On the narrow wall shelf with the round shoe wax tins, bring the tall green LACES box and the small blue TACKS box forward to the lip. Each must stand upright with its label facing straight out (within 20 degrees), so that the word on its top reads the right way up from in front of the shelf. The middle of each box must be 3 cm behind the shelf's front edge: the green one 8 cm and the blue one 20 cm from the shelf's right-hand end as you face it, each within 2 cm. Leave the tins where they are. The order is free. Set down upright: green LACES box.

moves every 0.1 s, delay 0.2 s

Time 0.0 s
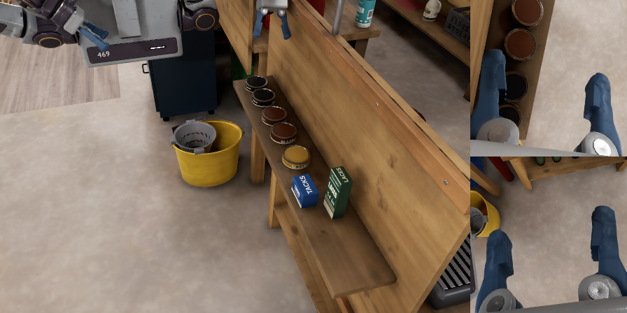C543 R418621479569572511526489404072e321597482 L523627496501579439405482476072e469567526

hold
B503501497
B510502488
B519503475
B529505462
B538506451
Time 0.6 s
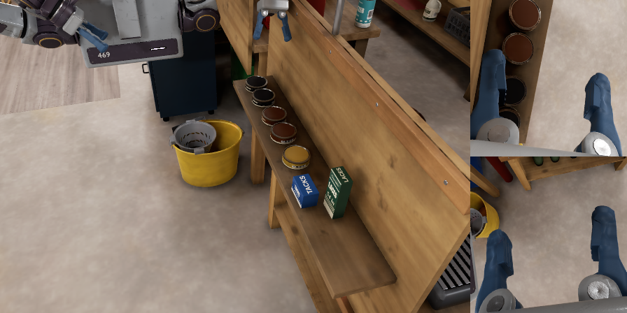C543 R418621477569572509524489404072e321597482 L523627491500579439404482478072e470567523

B545507442
B551508434
B556508428
B559508424
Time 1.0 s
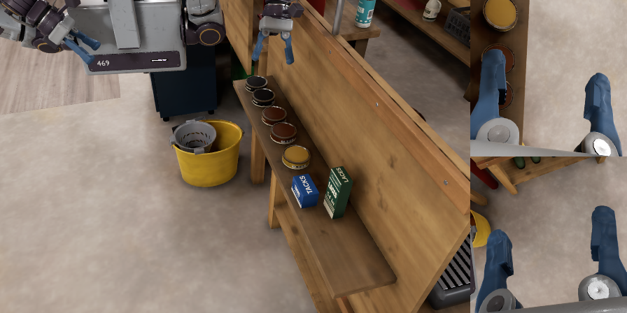C543 R414621461570572498509489401072e320597482 L520627459490579440402482493072e473567502

B560508422
B559508423
B557508426
B554508431
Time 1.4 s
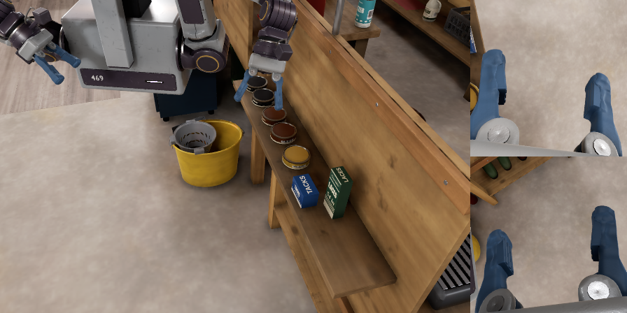C543 R405621440568572483486489402072e317597481 L508627414477579444403482515072e471567467

B548507438
B541506446
B533505456
B525504468
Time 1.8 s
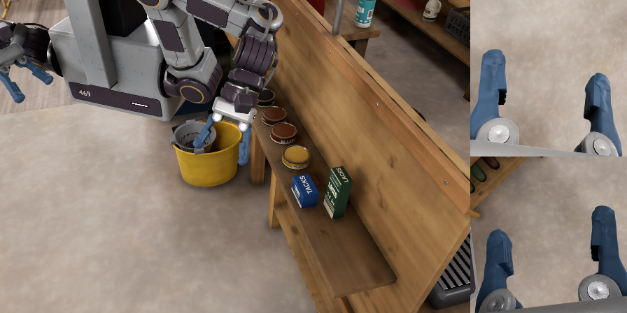C543 R393621423563572470467489406072e315597481 L488627377466579449408482534072e463567435

B515503481
B506501492
hold
hold
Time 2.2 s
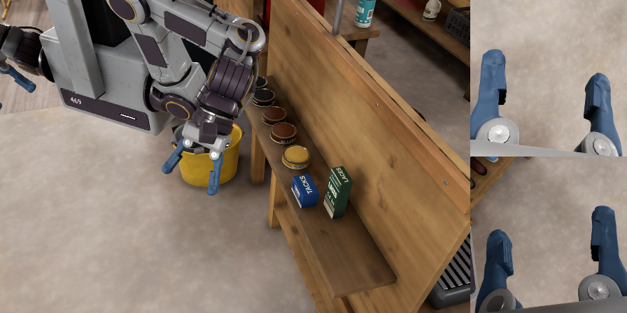C543 R386621417560572464459489409072e314597481 L478627363462579452411482542072e456567421

hold
hold
L500500500499503498500
L500500500491518489500e504498507
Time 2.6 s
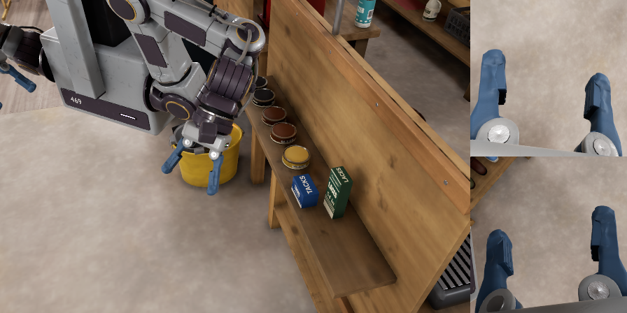C543 R387621417560572465459489409072e314597482 L478627364462579452411482542072e456567421

L500500500483536478500
L500500500476549471500
L500500500474554467500e502499504
L500500500473556466500
